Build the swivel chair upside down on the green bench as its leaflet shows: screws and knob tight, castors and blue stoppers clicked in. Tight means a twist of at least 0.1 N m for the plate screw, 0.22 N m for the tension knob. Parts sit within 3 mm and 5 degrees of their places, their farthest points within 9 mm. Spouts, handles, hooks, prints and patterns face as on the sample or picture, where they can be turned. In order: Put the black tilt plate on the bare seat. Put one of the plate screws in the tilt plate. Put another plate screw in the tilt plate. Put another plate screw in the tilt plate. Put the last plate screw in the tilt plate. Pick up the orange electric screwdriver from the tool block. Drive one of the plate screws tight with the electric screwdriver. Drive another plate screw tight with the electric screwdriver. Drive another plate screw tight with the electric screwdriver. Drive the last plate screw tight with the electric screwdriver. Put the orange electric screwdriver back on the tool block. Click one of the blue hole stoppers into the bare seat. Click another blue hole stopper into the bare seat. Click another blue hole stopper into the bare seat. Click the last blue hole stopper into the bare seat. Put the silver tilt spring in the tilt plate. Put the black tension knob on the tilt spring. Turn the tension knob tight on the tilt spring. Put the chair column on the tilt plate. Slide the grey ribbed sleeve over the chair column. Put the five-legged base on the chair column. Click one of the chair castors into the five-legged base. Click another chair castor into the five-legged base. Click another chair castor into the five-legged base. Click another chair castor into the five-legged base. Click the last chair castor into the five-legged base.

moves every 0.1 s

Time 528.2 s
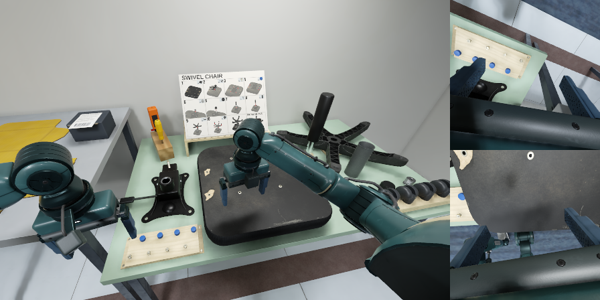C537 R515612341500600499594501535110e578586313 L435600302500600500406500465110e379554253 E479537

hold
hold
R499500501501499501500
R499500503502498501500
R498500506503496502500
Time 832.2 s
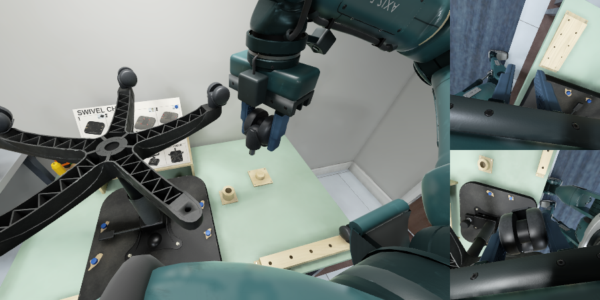C544 R513553311501600501566500425047e586521324 L374610225499600500462500592030e391513165 E478544

R462492464501511499500e453474512
R462495464501511499500e451473507
R465499466500509499500e453477503
R469504472500506500500
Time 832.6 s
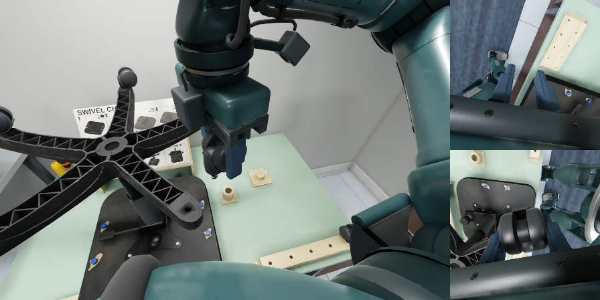C544 R498552296504600502555500416047e565510327 L374610225499600500462500592030e391513165 E478544

R476507479
R482508485
R489506491
R495503496
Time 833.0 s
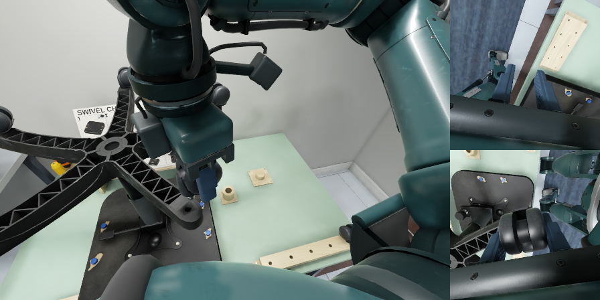C544 R491555290503600502553500415047e554508328 L374610225499600500462500592030e391513165 E478544

hold
hold
hold
hold
R498505498499500499500
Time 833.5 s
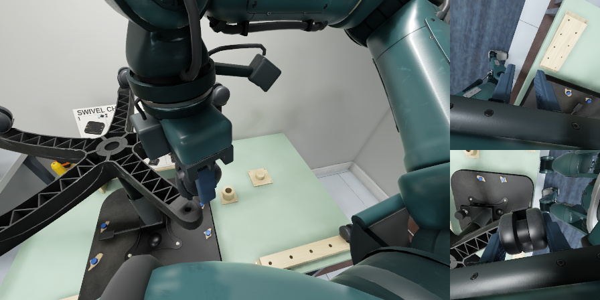C544 R491555290503600502553500415047e554508328 L374610225499600500462500592030e391513165 E478544

R496509497
R496511497
R498510498
R499510500
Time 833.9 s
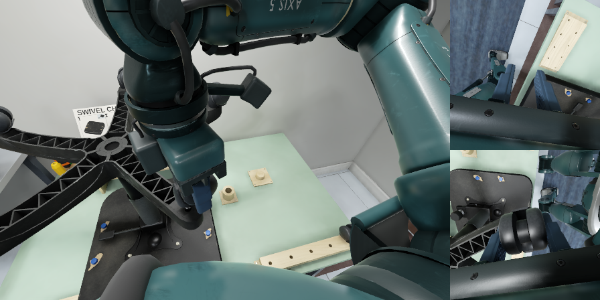C544 R490560289504600501553499415047e551510328 L374610225499600500462500592030e391513165 E478544

R500509500
R500508500
R500506500
R500503500
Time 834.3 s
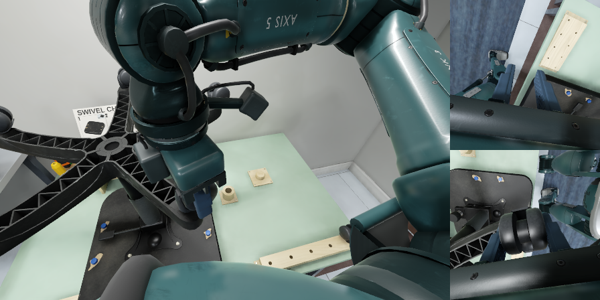C544 R490563289504600501553499415047e551511329 L374610225499600500462500592030e391513165 E478544

R500501500
hold
R500500500500500499500
hold
hold
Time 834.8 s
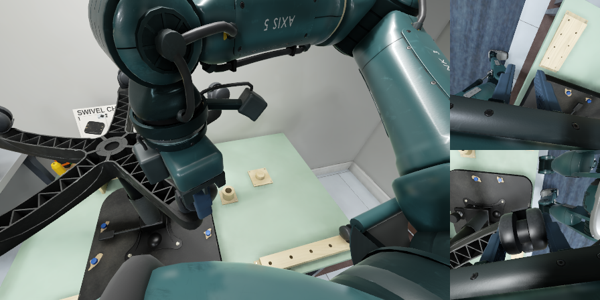C544 R490563289505600501553498415047e550511329 L374610225499600500462500592030e391513165 E478544

R500505500
R501511499
R501514499
R502514499
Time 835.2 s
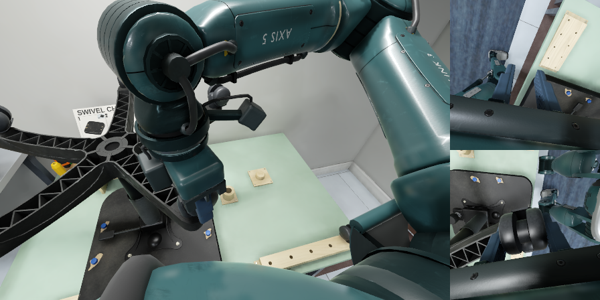C544 R490567289505600501554498416047e550513330 L374610225499600500462500592030e391513164 E478544

R501514499
R500515500e499504502
R499513503e498503501
R499512503e497503501
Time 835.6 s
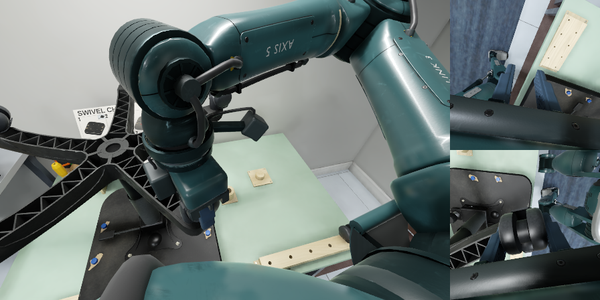C544 R490569288503600501554499416047e550514331 L374610225499600500462499592030e390514165 E478544

hold
R499512504499501498500
hold
hold
R498505504
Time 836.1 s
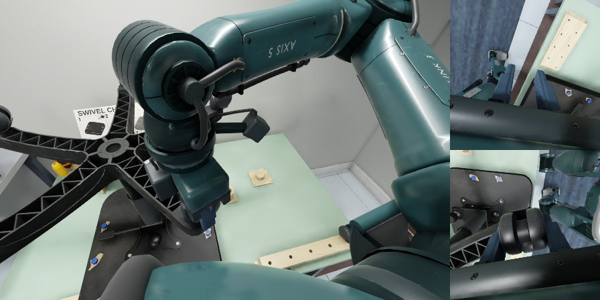C544 R490569288502600501554500416047e551514331 L374610225499600500462499592030e390514165 E478544

R498499506500500498500
R501495510500497499500
R506493515501494499500
R514495525501489499500
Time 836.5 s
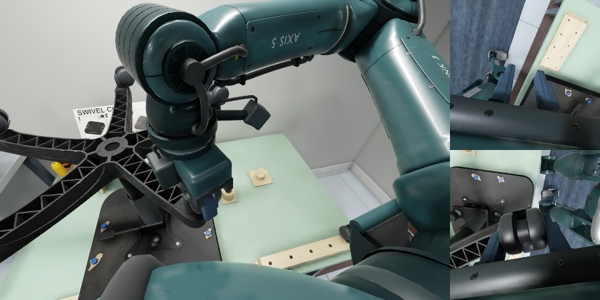C544 R492567291503600501558499418047e554514330 L374610225499600500462500592030e391513165 E478544

R519498536501484500500
R521499542501481501500
R518499543501481501500
R514499543501482501500
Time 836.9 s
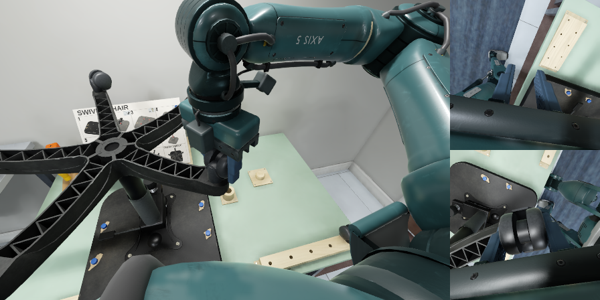C544 R500567308503600501577499437047e569521330 L374610225499600500462500592030e391513164 E478544

R511499544501482501500
R507499546501481501500
R504499547501481501500e511507498
R500499546501481501500e505503499
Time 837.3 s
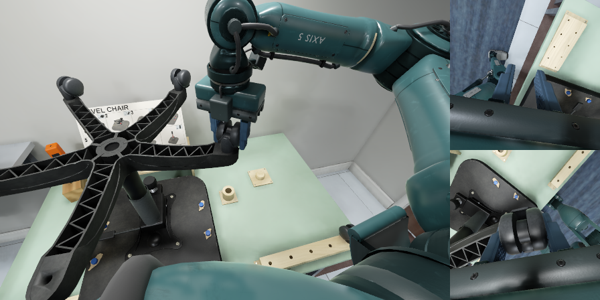C544 R503567327502600502592499462047e576526329 L374610225499600500462500592030e391513165 E478544

R497499546501481501500
R494499546501481502500
R491499545501481502500
R487499544501481501500
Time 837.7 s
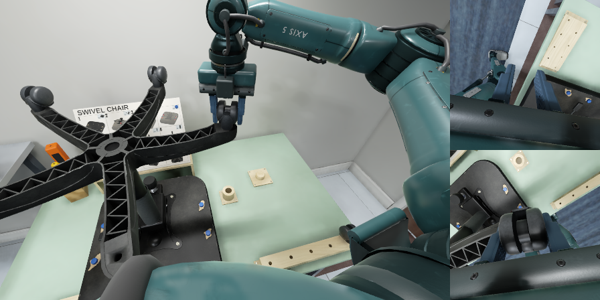C544 R501567347500600503599500490047e573528330 L374610225499600500462500592030e391513164 E478544

R484498543501482501500
R481498541501482501500
R479499538501483502500
R483499529501486502500
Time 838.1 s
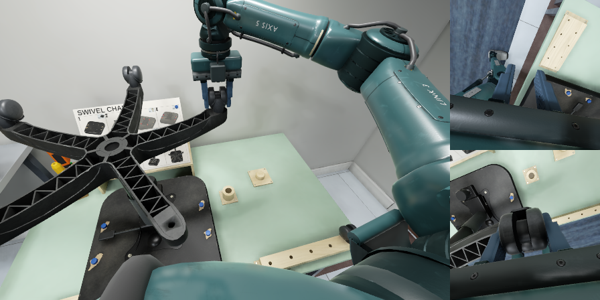C544 R494567365499600503599500517047e562528333 L374610225499600500462500592030e391513165 E478544

R488499519500491502500
R494498509500496501500
R497498503
hold
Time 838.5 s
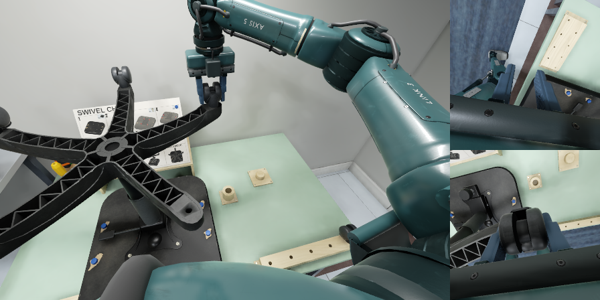C544 R491567370499600503597500525047e557528333 L374610225499600500462500592030e391513165 E478544

hold
R499499500500500501519
hold
hold
R500500500
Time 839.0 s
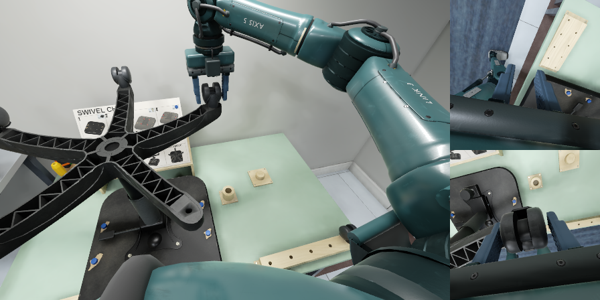C544 R491567370498600503597501525066e557528333 L374610225499600500462500592030e391513165 E478544

hold
hold
R500496500
R500489500
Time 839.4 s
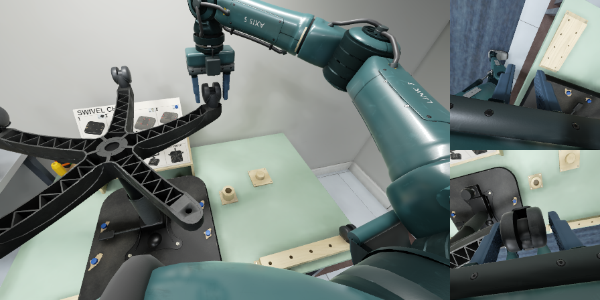C544 R491566370498600503597501525066e557528333 L374610225499600500462500592030e391513165 E478544

R500477500
R500466500
R508465497500505500500e504477494
R524472493500513500500e522476492
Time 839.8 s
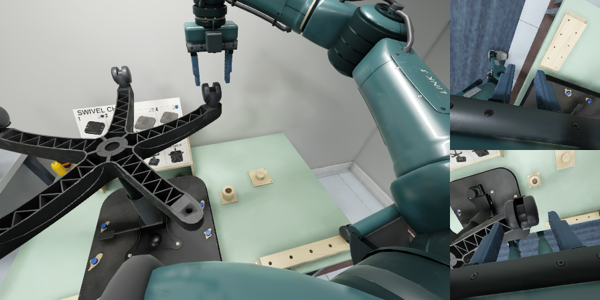C544 R494552369498600503598501520066e556521332 L374610225499600500462500592030e391513165 E478544

R540484491499519500500e538481490
R549496488498523501500e546492490
R551505487498526501500e550502488
R551509486498527500500
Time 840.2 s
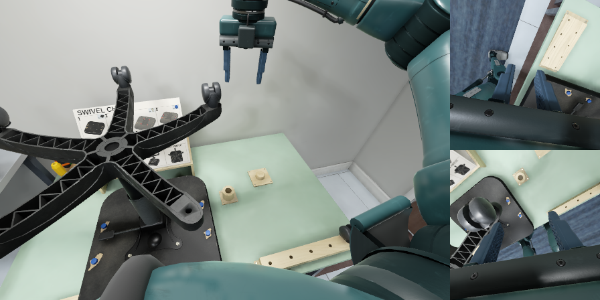C544 R514551364498600502599502484066e575517327 L374610225499600500462500592030e391514165 E478544

R550513486498527500500
R548519485498528500500
R545526486498528500500
R541531486499527500500
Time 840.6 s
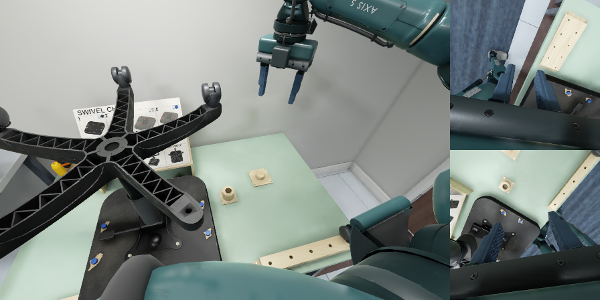C544 R535560358498600500584501446066e595523319 L374610225499600500462500592030e391513165 E478544

R538535486499526500500
R536537486499526500500
R535538486500526499500
R535538486500526499500
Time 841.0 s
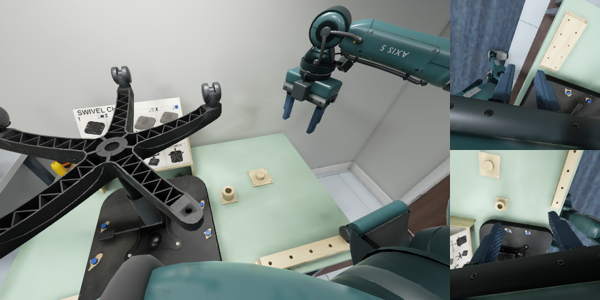C544 R550577351499600500556501417066e609532308 L374610225499600500462500592030e391513165 E478544

R535537486500526500500
R535537486500526500500
R535538486500526500500
R535539486499526500500
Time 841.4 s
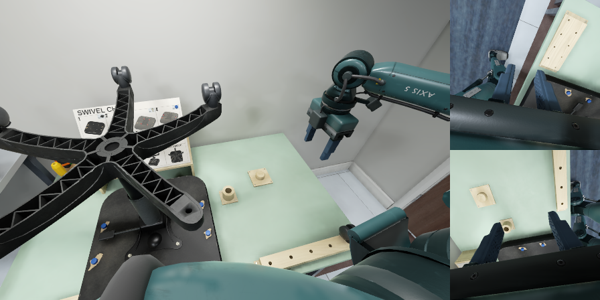C544 R566593345499600500520501402066e619538294 L374610225499600500462500592030e391513165 E478544

R534538486500526500500
R533539486500526500500
R532540487500526500500
R531541488500526500500
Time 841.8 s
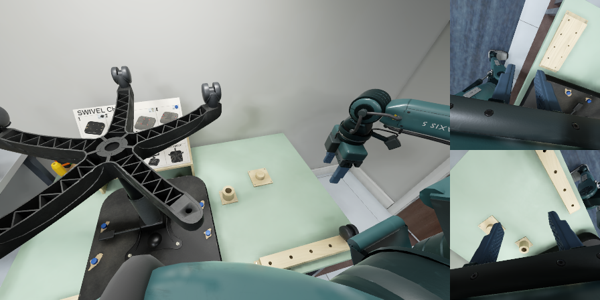C544 R580610339499600500480500402066e625541282 L374610225499600500462500592030e391513165 E478544

R530542488500526500500e505503481
R530543488500526500500e504502484
R529543488500525500500e502502490
R529543488500526500500
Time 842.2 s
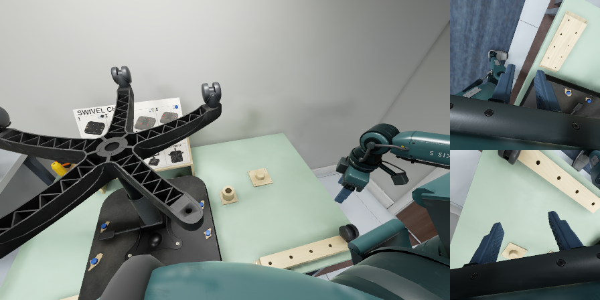C544 R593629334499600500444500417066e627542275 L374610225499600500462500592030e391513165 E478544

R529543488500526500500
R529543488500526500500
R529543488500526500500
R529543488500526499500e496499518
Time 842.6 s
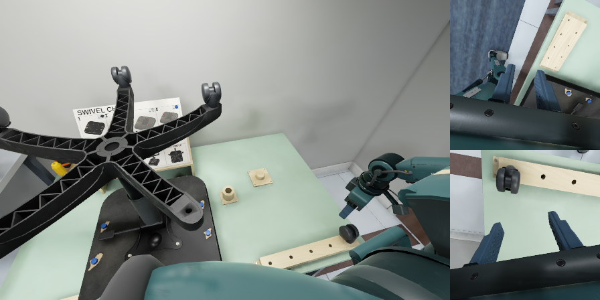C544 R606648329499600500416499446066e626541277 L374610225499600500462500592030e391513165 E478544

R528542489501524499500e493501525
R526543490501523500500
R521541492500518500500
R512537495500511500500e487517524
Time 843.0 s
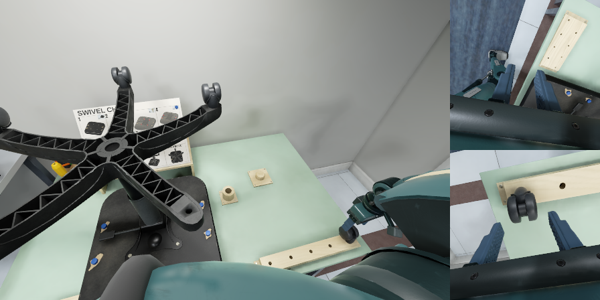C544 R615667325500600500404500474066e622544289 L374610225499600500462500592030e391513165 E478544

R506535497501505500500e487522519
R503534497501502500500e487525517
R501532496e487524514
R499526499
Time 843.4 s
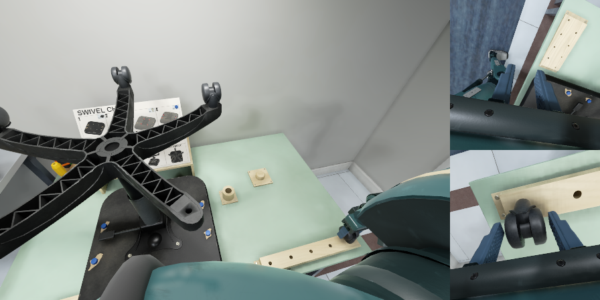C544 R616681323499600501403499477066e616554297 L374610225499600500462500592030e391513165 E478544

R500515499
R501506499
R501501500
hold
hold
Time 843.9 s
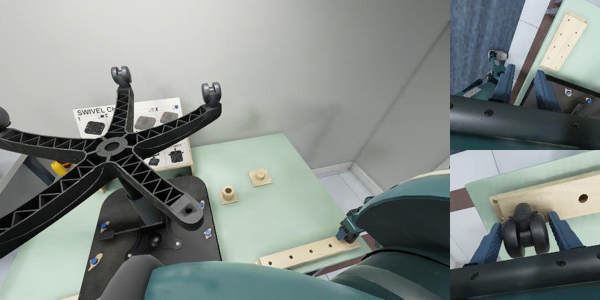C544 R616684323500600501403500477066e615558298 L374610225499600500462500592030e391513165 E478544

R500500500499500500460
R500500500499500500460
R500500500500500500460
R500500499500500500460
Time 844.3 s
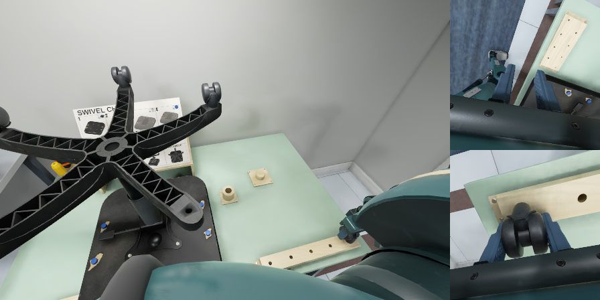C544 R616684323499600500403499477048e614558298 L374610225499600500462500592030e391513165 E478544

R501500499500500500490
R501500500500500500490
R501497500500500499490
R501491500
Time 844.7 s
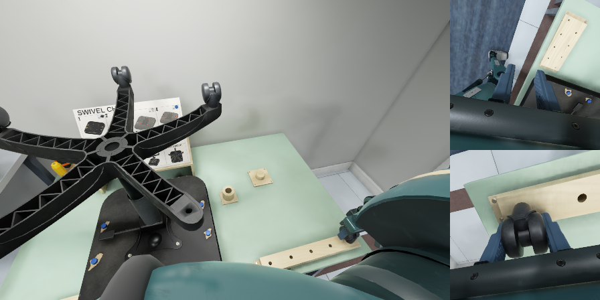C544 R616684323500600500403500477047e615557298 L374610225499600500462500592030e391513165 E478544

R501485500500500500500
R501481501
R500473503
R497462507
